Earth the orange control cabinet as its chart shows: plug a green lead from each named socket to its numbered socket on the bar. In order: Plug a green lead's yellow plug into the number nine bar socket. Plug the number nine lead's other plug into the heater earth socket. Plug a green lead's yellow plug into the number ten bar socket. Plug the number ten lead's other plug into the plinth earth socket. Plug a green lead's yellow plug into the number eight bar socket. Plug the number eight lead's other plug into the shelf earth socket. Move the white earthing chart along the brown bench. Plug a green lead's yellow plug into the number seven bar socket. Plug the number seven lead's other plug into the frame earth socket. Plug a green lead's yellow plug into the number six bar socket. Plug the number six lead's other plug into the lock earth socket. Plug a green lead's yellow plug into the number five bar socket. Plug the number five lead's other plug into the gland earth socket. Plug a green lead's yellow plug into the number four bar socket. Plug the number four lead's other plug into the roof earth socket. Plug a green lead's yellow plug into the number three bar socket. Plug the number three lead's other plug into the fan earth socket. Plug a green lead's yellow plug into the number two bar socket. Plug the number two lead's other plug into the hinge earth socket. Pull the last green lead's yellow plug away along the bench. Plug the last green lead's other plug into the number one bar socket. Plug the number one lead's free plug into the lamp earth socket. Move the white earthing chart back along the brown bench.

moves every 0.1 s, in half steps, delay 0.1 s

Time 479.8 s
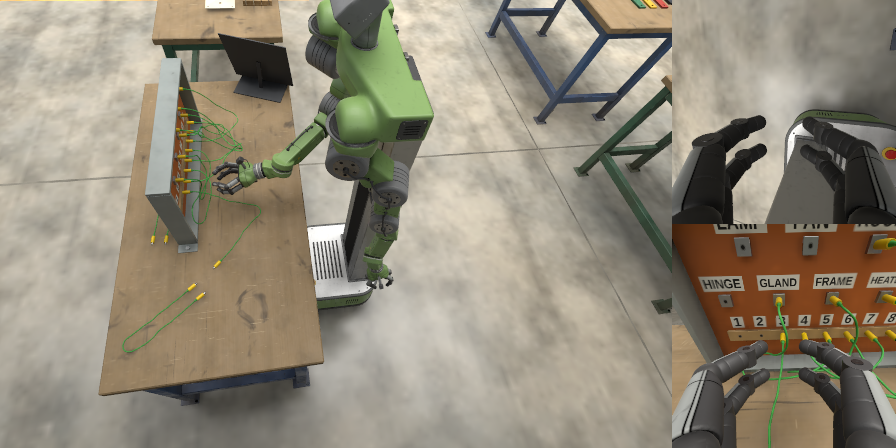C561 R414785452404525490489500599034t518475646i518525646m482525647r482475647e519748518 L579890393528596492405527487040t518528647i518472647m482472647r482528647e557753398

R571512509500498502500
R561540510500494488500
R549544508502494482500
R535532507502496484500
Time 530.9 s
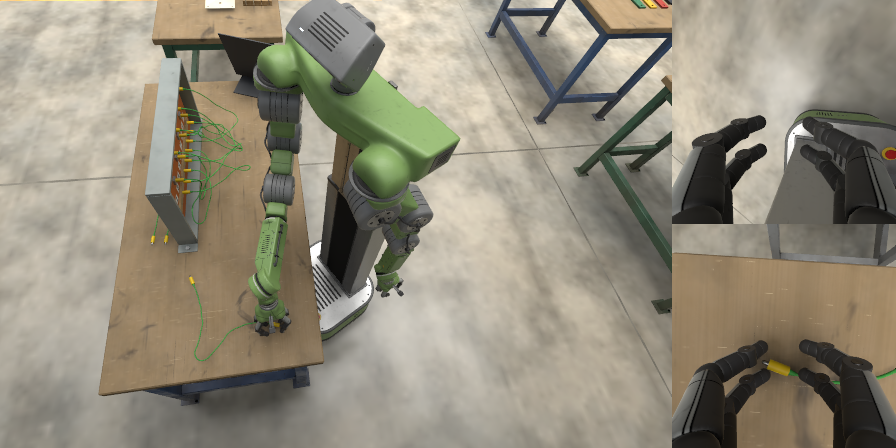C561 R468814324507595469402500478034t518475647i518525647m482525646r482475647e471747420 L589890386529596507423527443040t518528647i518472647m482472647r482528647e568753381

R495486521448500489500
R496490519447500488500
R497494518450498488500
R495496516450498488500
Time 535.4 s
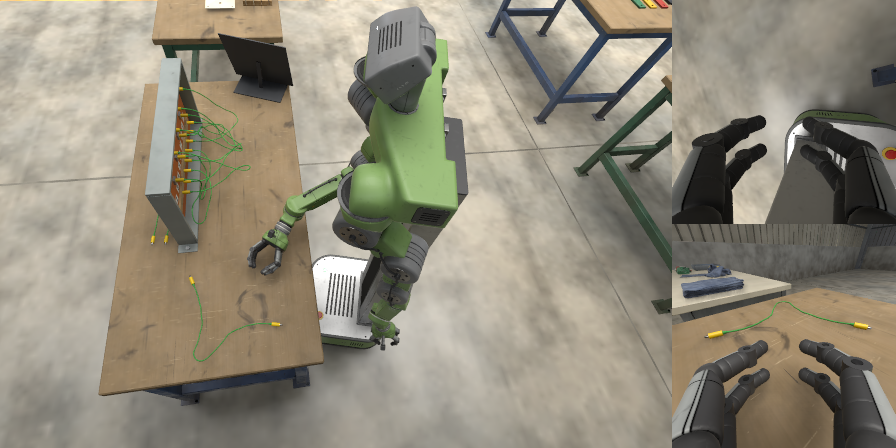C561 R452809375451531418414500551034t518475647i518525647m482525646r482475647e547763459 L579890330525596485404527512040t518528647i518472647m482472647r482528647e560753341

hold
hold
hold
R514488480500492500500
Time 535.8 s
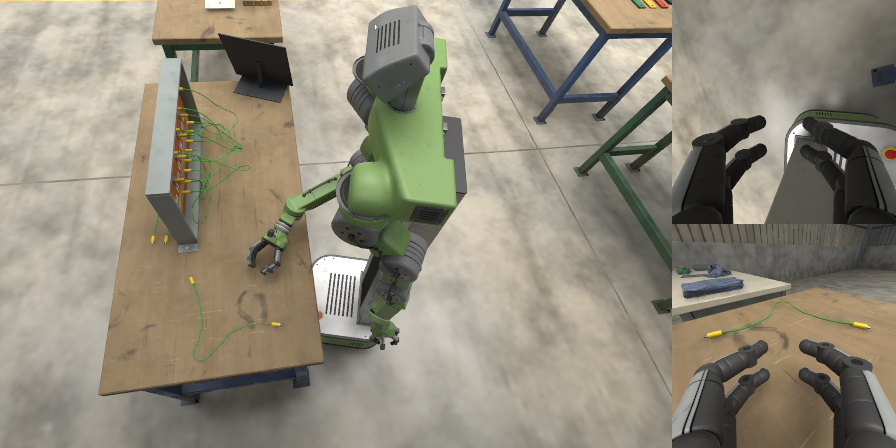C561 R452809375451531418414500551034t518475647i518525647m482525646r482475647e547763459 L579890330525596485404527512040t518528647i518472647m482472647r482528647e560753341

R527476456498482500500
R536466431500468500500
R541464410502456500500
R542468398504448498500
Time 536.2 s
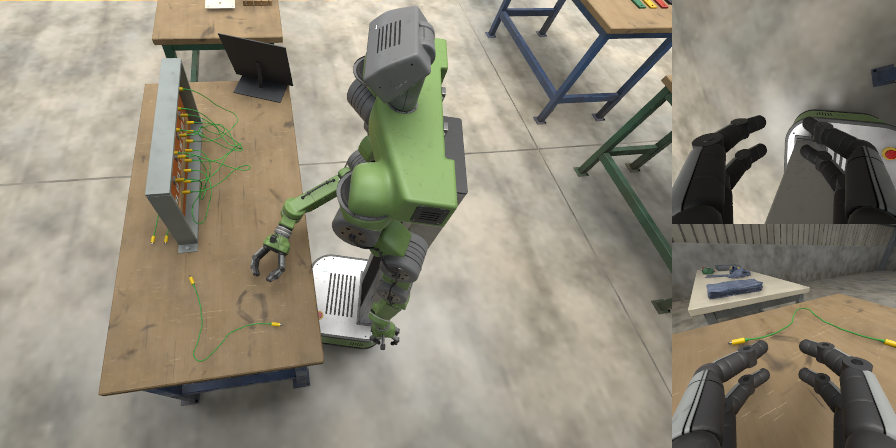C561 R460803361469531410405499532034t518475647i518525647m482525646r482475647e541763456 L579890330525596485404527512040t518528647i518472647m482472647r482528647e560753341

R537476393504446498500
R525492394504450500500
R514506402500456500500
R505512425498470498500
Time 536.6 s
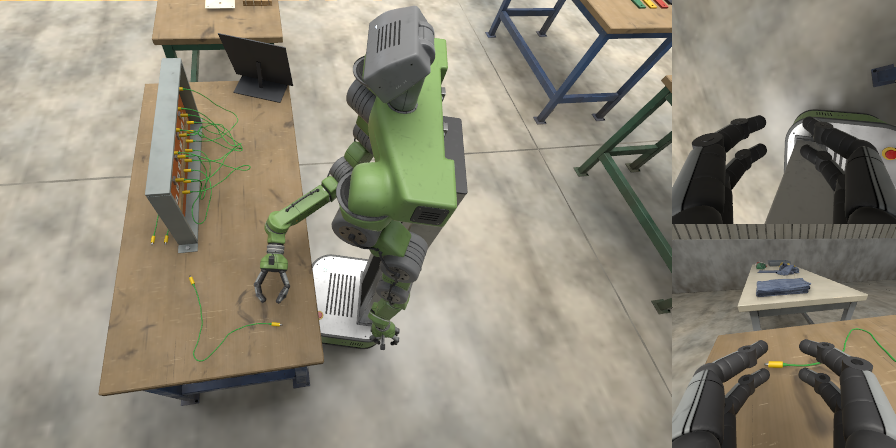C561 R466801338502533406400499497034t518475647i518525647m482525646r482475647e524761443 L579890330525596485404527512040t518528647i518472647m482472647r482528647e560753341

R498514450496484499500
R497510476
hold
hold
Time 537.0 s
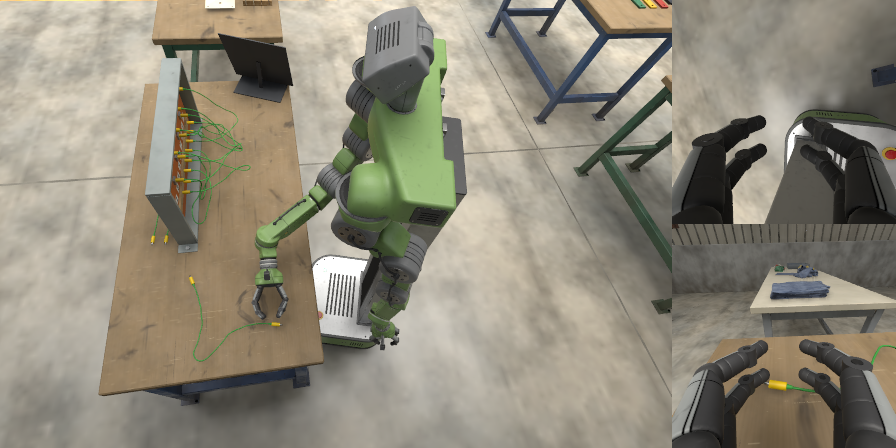C561 R466803331509531405400500490034t518475647i518525647m482525646r482475647e517760437 L579890330526596485405527512040t518528647i518472647m482472647r482528647e560753341

hold
hold
hold
R497476506500486500500
R492450513500472500500
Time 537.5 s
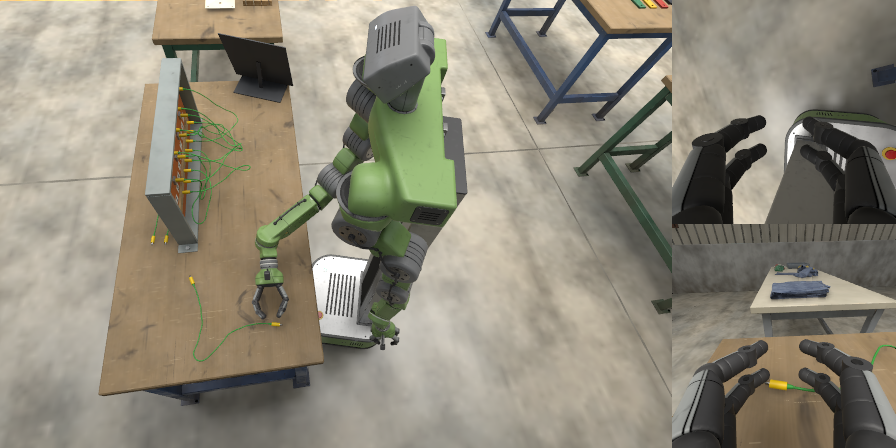C561 R466802331513531406401500487034t518475647i518525647m482525646r482475647e516759437 L579890330525596485404527512040t518528647i518472647m482472647r482528647e560753341

R484424520498462500500
R484410530500454498500
R479400539500448500500
R473400546500446500500
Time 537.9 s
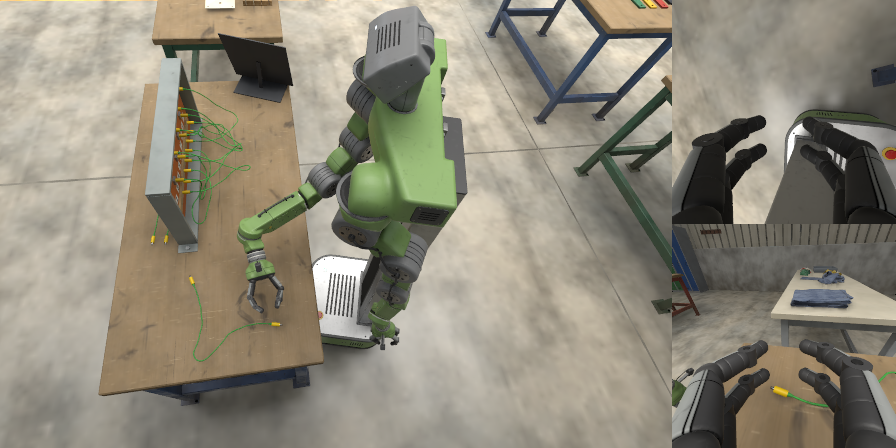C561 R464786336537530412408500462034t518475647i518525646m482525646r482474647e502751432 L579890330526596485404527512040t518528647i518472647m482472647r482528647e560753341

R472406550500450500500
R474416550502456500500
R479436543502464500500
R484452532500474500500
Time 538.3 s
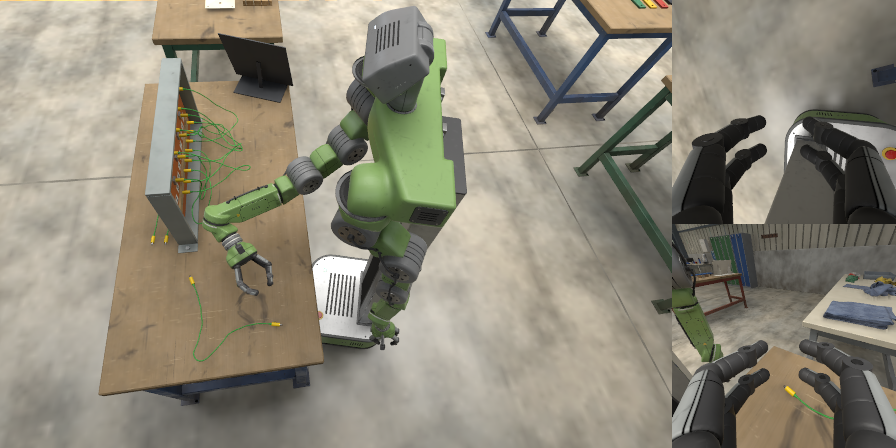C561 R460768346563531429425500434034t518475647i518525646m482525646r482474647e486737427 L579890330526596485405527512040t518528647i518472647m482472647r482528647e560753341

R492474517500486500500
R499490508500494500500
hold
hold
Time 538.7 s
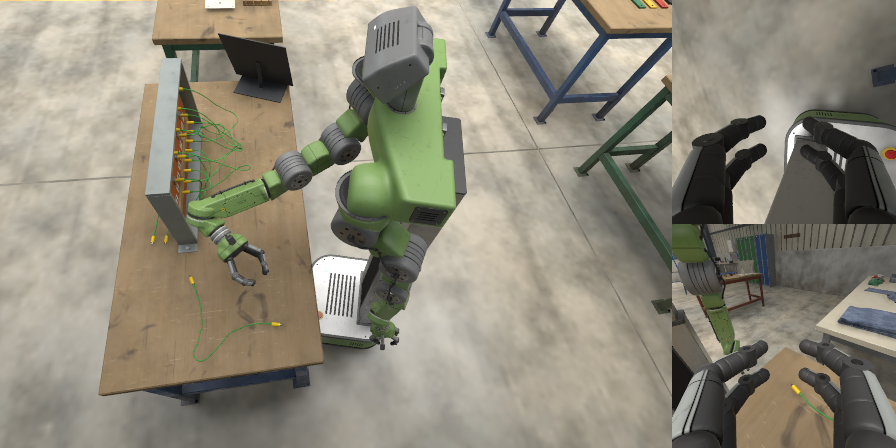C561 R458764349569531435431500427034t518475647i518525646m482525646r482474647e482733425 L579890330526596485405527512040t518528647i518472647m482472647r482528647e560753341

hold
hold
R502498502
hold
hold
R502498504
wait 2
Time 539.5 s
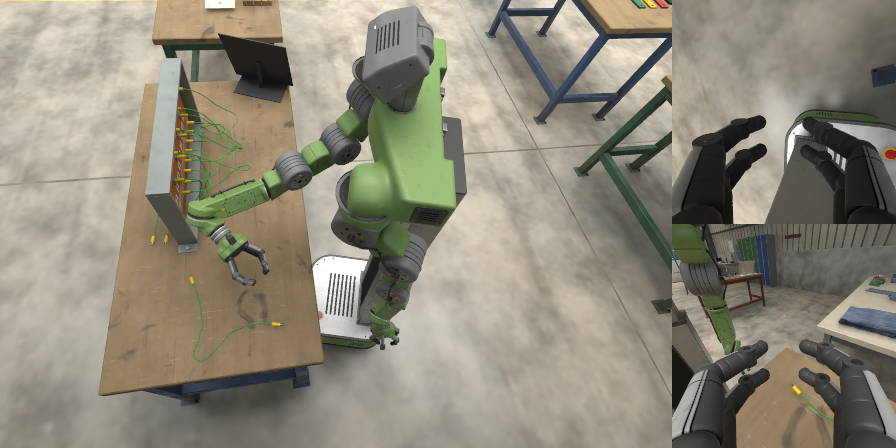C561 R458763349569531435431500427034t518475647i518525646m482525646r482474647e483733425 L579890330526596485405527512040t518528647i518472647m482472647r482528647e560753341

R502500502 B501499503
B506496513
B512492528
B518488543
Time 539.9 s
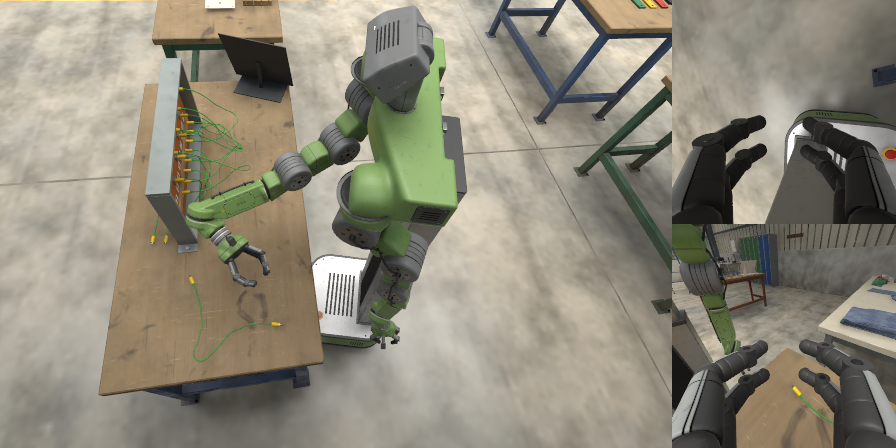C561 R459763347572531438434500425034t518475647i518525646m482525646r482474647e480733425 L580890333526596487404527508040t518528647i518472647m482472647r482528647e560753343

B523485555
B528483564
B531481571
B532480574
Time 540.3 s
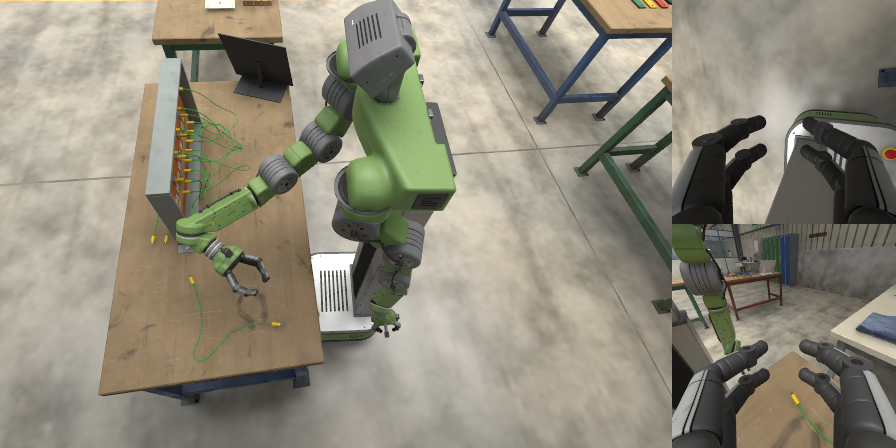C561 R460763339583531454452500412034t518475647i518525646m482525646r482474647e466733419 L582890350528596492405527488040t518528647i518472647m482472647r482528647e560753354

B531481574
B529482570
B527484563
B523486553
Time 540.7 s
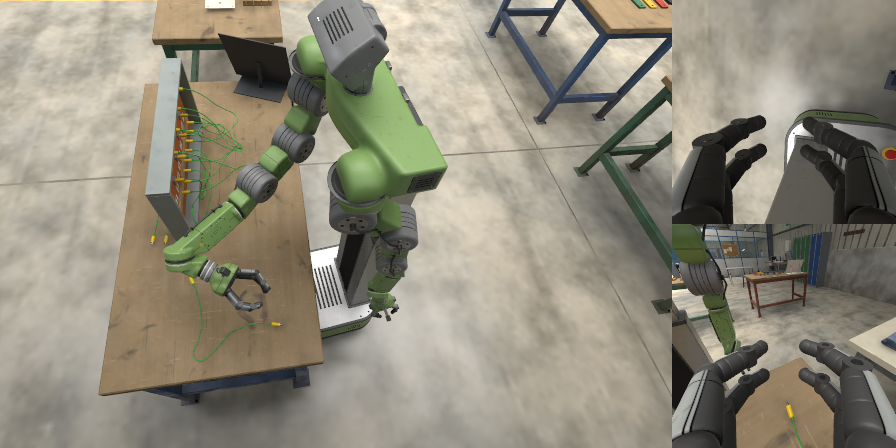C561 R462764331590531470468500405034t518475647i518525646m482525646r482474647e453733410 L580890364529596497408527471040t518528647i518472647m482472647r482528647e558753366

B517489541
B511492527
B505496512
hold
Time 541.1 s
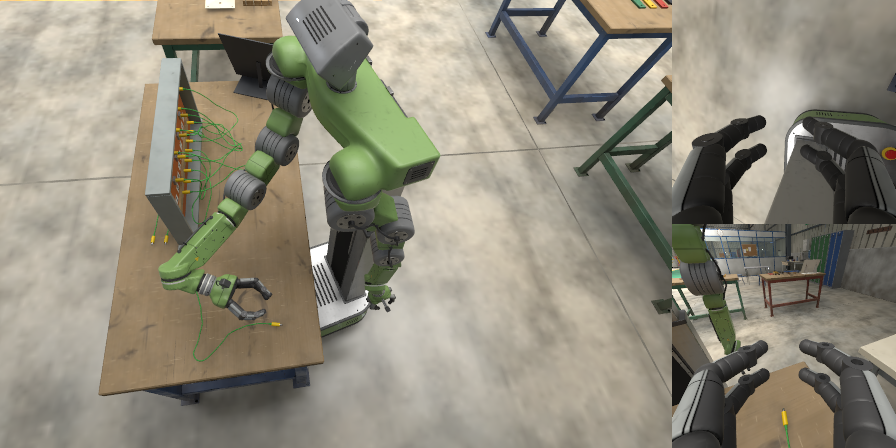C561 R464764327593530478477500403034t518475647i518525646m482525646r482474647e448733406 L579890370530596500411527463040t518528647i518472647m482472647r482528647e557753370

hold
hold
hold
hold
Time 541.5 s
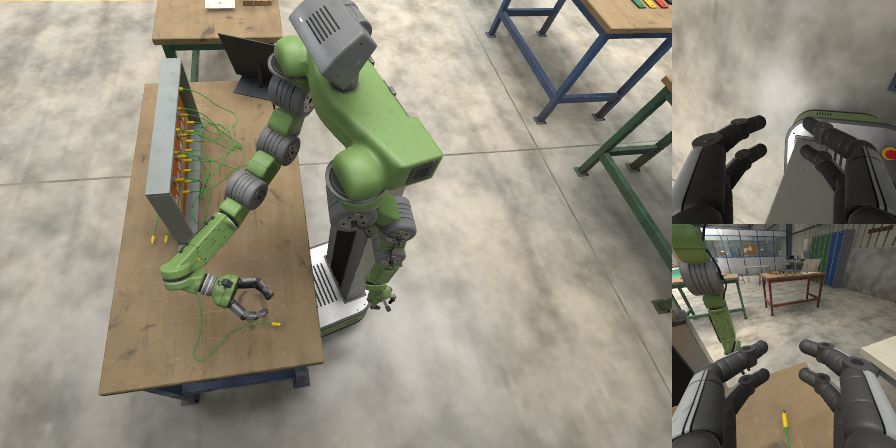C561 R465763327592531477476500403034t518475647i518525646m482525646r482474647e448733406 L579890370529596500411527463040t518528647i518472647m482472647r482528647e557753370

hold
hold
hold
hold
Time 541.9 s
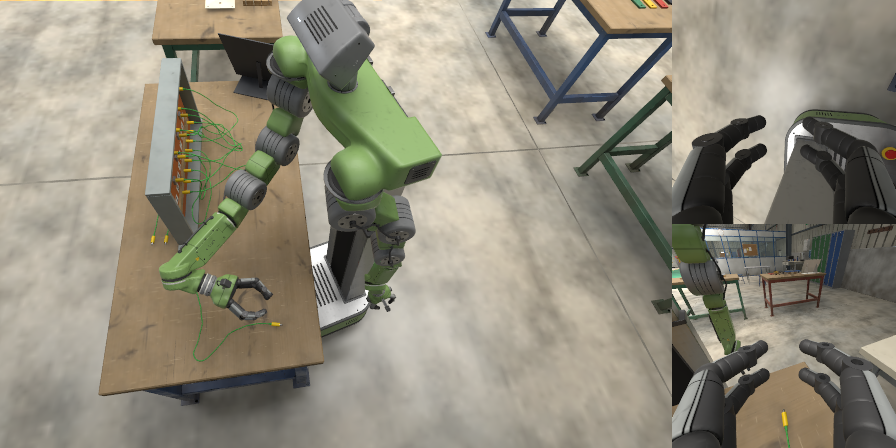C561 R464764327592531477476500403034t518475647i518525646m482525646r482474647e448733406 L579890370529596500411527463040t518528647i518472647m482472647r482528647e557753370

R501502503 L502502501
R501510503e500510500 L499510502e500510500
R498522504e500524500 L499522502e502522501
R499534502e500536500 L497536501e500536500
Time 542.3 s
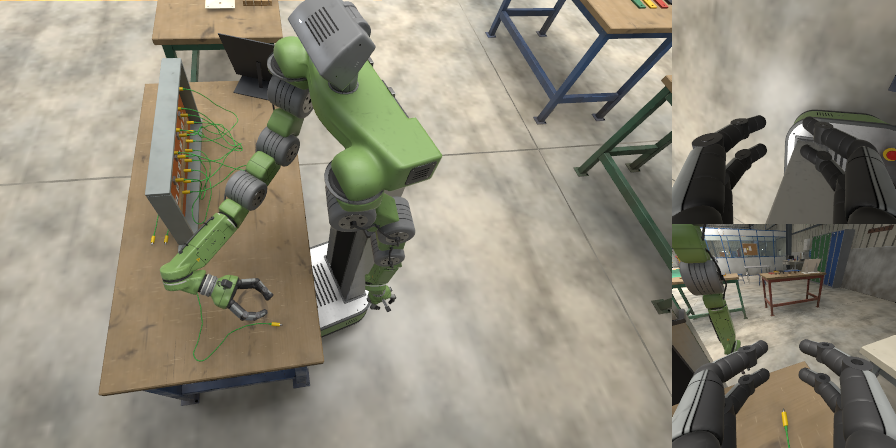C561 R464766328592531477476500403034t518475647i518525646m482525646r482474647e448735406 L579892370529596500411527463040t518528647i518472647m482472647r482528647e557755370

R499544502e500542500 L499546502e496546500
R501554503e501546498 L499554502e490556498
R501552503e500548500 L500552500e492554499
R501546503e500548500 L502548501e498548499
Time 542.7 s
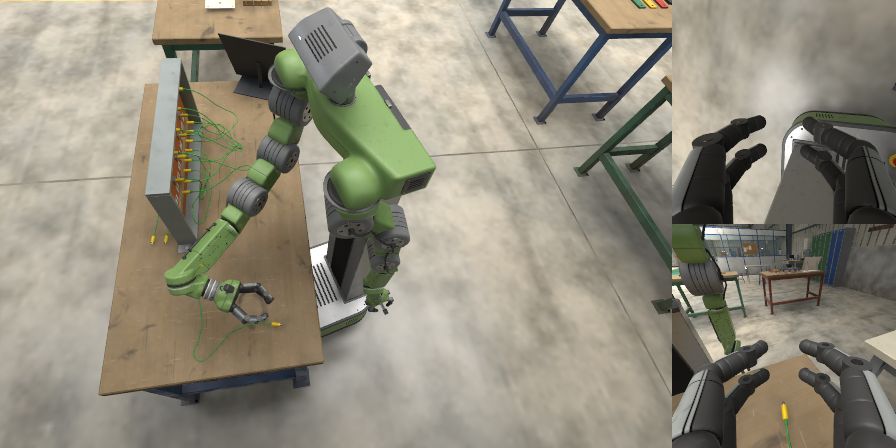C561 R464777328592531477476500403034t518475647i518525646m482525646r482474647e448745406 L579903370529596500411527463040t518528647i518472647m482472647r482528647e555766370

R499542502e500546500 L499544502e502544501
R501544503e500546500 L499546502e500546500
R501544503e500544500 L499544502e500546500
R501542503e500544500 L499542502e500542500
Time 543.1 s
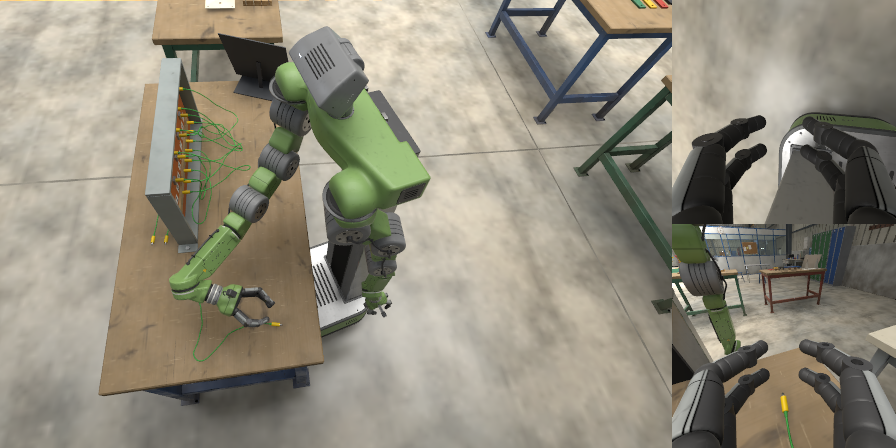C561 R464787328592531477476500403034t518475647i518525646m482525646r482474647e448755406 L579913370529596500411527463040t518528647i518472647m482472647r482528647e555776370

R499540502e500542500 L502540501e503540499
R499540502e500542500 L500542500e501542498
R499542502e500542500 L502542501e498544499
R501540503e500542500 L499542502e500542500
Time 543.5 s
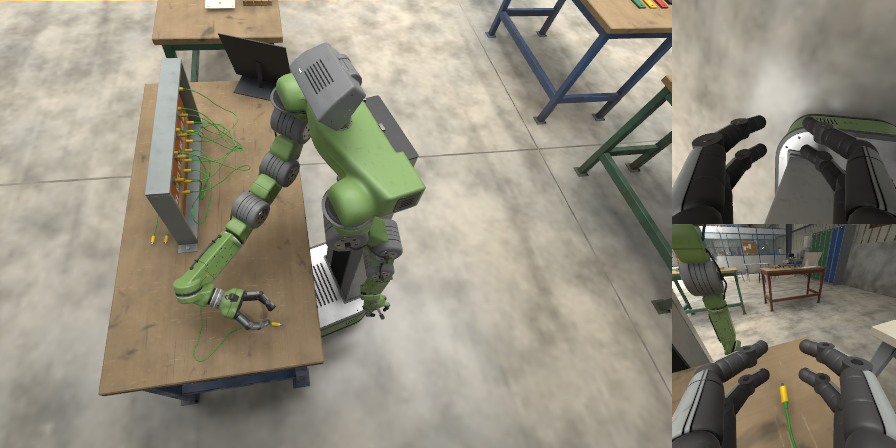C561 R464797328592531477476500403034t518475647i518525646m482525646r482474647e448764406 L579923370529596500411527463040t518528647i518472647m482472647r482528647e555785370

R501540503e500542500 L499540502e502542501
R501534503e500540500 L502534501e506534500
R501522503e500536500 L502524501e513524501
R499510502
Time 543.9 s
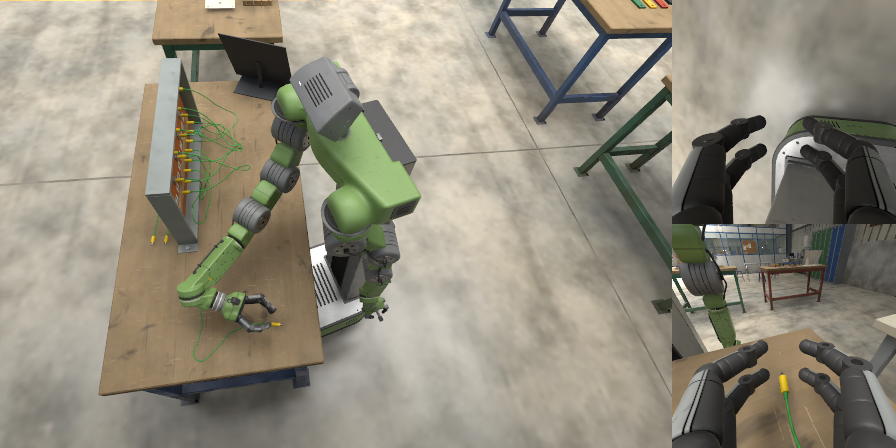C561 R464803328592531477476500403034t518475647i518525646m482525646r482474647e448772406 L579929370529596500411527463040t518528647i518472647m482472647r482528647e557793370

R501502503
hold
hold
hold
R502500501
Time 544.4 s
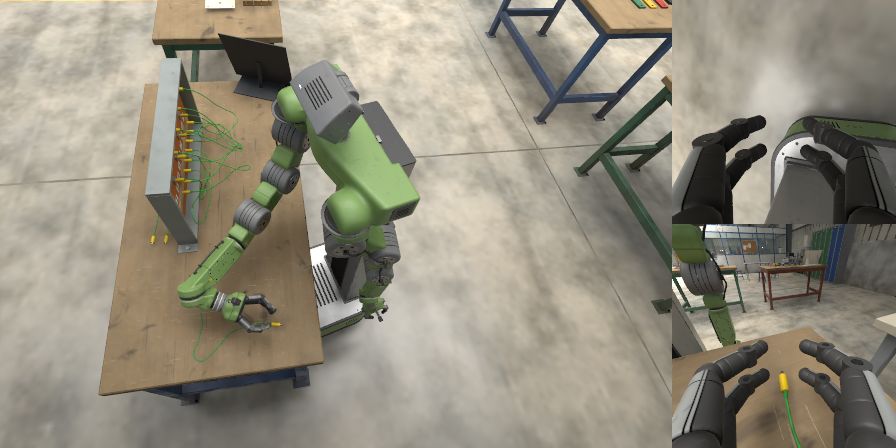C561 R464803328592531477476500403034t518475647i518525646m482525646r482474647e448773406 L579930370529596500411527463040t518528647i518472647m482472647r482528647e557793370

R504500502
hold
hold
hold
R501512503t500505500i500495500m500496500r500506500
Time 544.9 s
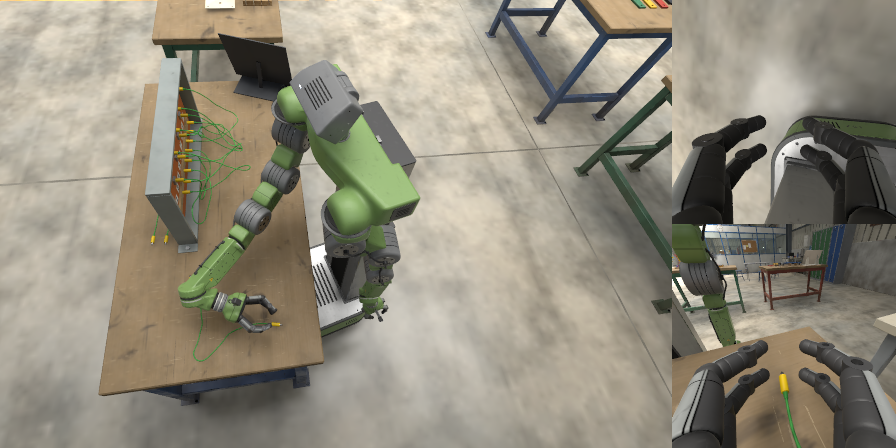C561 R465803328592531477476500403034t518475647i518525646m482525646r482474647e448773406 L579930370529596500411527463040t518528647i518472647m482472647r482528647e557793370

R501524503500498500500
R502534501500496500500t500505500i500495500m500496500
R500538500t500503499i500496499m500496499r500505499
R499538502502498501500t500510497i500487496m500487496r500514495
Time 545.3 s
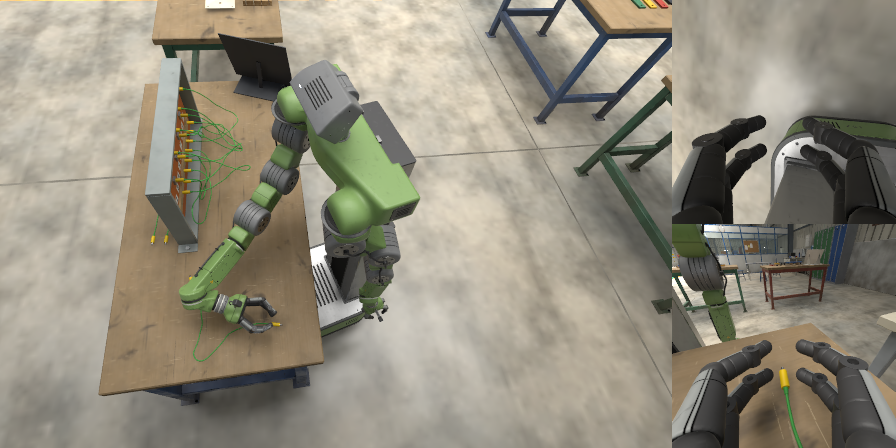C561 R465809327593530479478500402023t518481647i518520646m482521646r482480647e447773404 L579930370529596500411527463040t518528647i518472647m482472647r482528647e557793370

R499532502t500502500i500498500m500499500r500503500
R502522501499500502500t500497501i500503501r500496501
R501514503i500506502m500505502r500493502
hold
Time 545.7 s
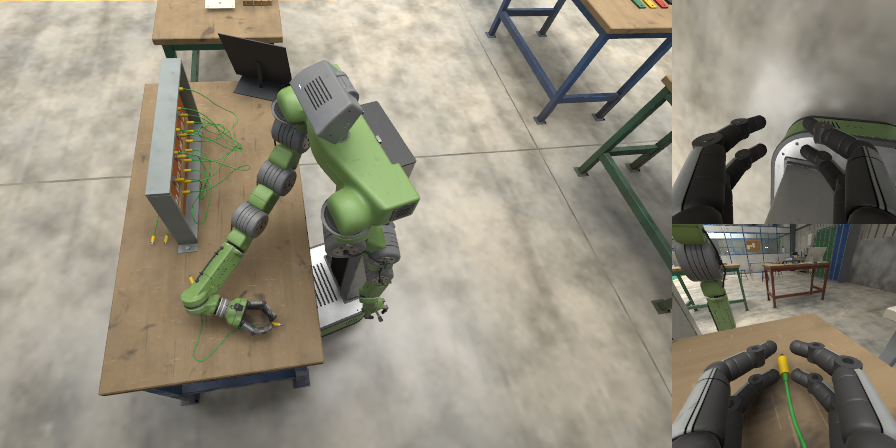C561 R465815327593531480479500402018t518482646i518517646m482518646r482484646e446772402 L579930370529596500411527463040t518528647i518472647m482472647r482528647e557793370

hold
hold
Rm500486496r500516494
Rm500483493
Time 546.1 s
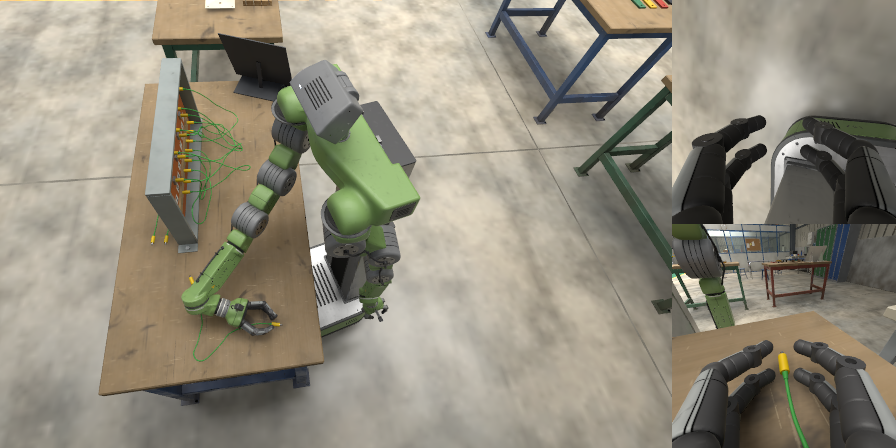C561 R465816328593531480479500402022t518481647i518519646m482516646r482485645e446772402 L579930370529596500411527463040t518528647i518472647m482472647r482528647e557793370

Rm500484493r500516493
Rm500484492r500515492
Rm500484492
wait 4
R501490503
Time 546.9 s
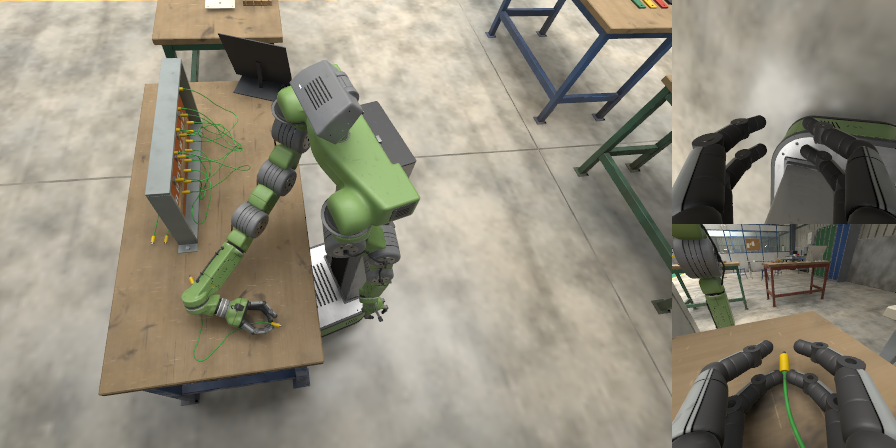C561 R465816328593531480479500402022t518481647i518519646m482509643r482491643e446772402 L579930370529596500411527463040t518528647i518472647m482472647r482528647e557793370

R501480503
R501464503
R501454503
R500456500
